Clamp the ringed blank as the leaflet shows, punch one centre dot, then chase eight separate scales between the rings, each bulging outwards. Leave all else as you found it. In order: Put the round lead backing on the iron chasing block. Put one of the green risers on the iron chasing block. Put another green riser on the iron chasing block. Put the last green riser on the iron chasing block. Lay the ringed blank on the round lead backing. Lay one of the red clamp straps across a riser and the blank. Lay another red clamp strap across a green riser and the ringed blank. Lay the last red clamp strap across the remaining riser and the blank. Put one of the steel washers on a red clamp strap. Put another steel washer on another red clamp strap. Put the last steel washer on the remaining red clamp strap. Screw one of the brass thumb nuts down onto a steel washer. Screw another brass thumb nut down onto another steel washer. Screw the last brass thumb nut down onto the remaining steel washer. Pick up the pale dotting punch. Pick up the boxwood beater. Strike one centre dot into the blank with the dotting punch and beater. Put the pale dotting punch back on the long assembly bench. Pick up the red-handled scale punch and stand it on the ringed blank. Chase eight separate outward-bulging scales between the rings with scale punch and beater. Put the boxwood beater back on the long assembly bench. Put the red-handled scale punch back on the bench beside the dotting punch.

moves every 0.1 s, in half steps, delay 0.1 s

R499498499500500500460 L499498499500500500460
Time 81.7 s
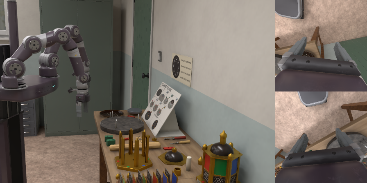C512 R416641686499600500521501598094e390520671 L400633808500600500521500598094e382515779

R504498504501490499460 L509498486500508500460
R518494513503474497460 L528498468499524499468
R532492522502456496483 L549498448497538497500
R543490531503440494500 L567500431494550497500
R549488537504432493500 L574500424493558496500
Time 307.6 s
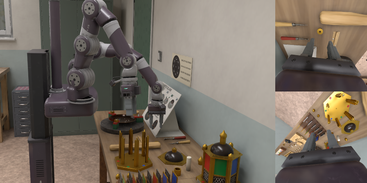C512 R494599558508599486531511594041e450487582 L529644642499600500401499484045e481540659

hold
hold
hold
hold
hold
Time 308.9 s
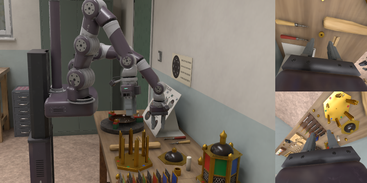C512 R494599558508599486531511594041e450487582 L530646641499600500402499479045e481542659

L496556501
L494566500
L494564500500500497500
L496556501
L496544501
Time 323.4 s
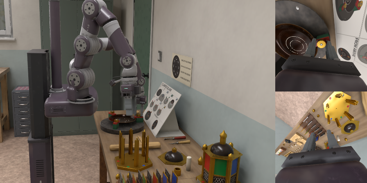C512 R494599558508599486531511594041e450487582 L504648715500600500599500486035e472530704

L497498500500382500500
L500498500500380500500
L500498500500382500500
L499498501501382499500
L497498500501382499500
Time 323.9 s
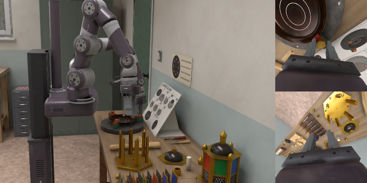C512 R494599558508599486531511594041e450487582 L504648715499600500548500588035e473530704

L499498499499380499500
L499498499499380499500
L497498500500384500500
L497498500500380500500
L499498501500382500500
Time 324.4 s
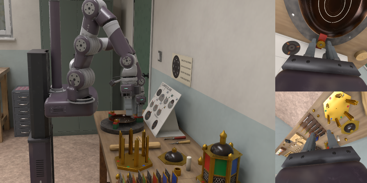C512 R494599558508599486531511594041e450487582 L503648714499600500443500582035e472530704

L499498501500382497500
L499500499500384497500
L499498499500382500500
L499498499500382500500
L497498500500380500500
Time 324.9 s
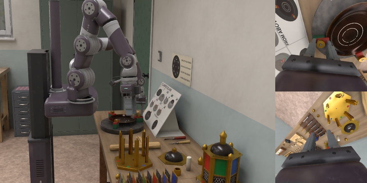C512 R493599558508599486531511594041e450487582 L504648714500600500401500486035e472530704

L497498500499382499500
L499498501500382497500
L499498501501392499465
L499498499500434500500
L499498499500484500500
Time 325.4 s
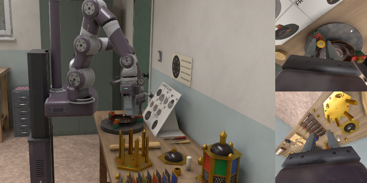C512 R493599558508599486531511594041e450487582 L503648715500600500461500408027e472530704

L499498499500544500500
L499498499500592500500
L499498499500614500500
L499498499500618500500
L497498497500618500500
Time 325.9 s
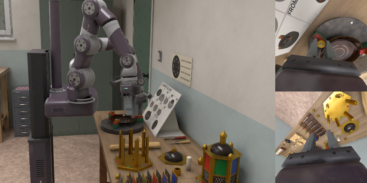C512 R494599559508599485531511594041e450487582 L504648715500600500415500448027e472530704

L497498497501620501500
L497498497501620501500
L496498498499618501500
L496498498499618501500
L496498498501618501500
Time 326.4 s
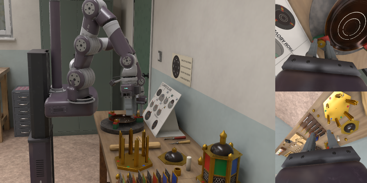C512 R494599558508599486531511594041e450487582 L504648715500600500415501553027e472530704

L494498497501618501500
L494498497501618501500
L494498500500618503500
L494498500501618501500
L494498500501616501500
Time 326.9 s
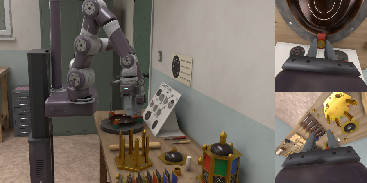C512 R494599558508599486531511594041e450487582 L504648715500600500510500600027e472530704

L494498500501616501500
L494498500501618501500
L494498500501620501500
L496498501501618501500
L496498501501618501500
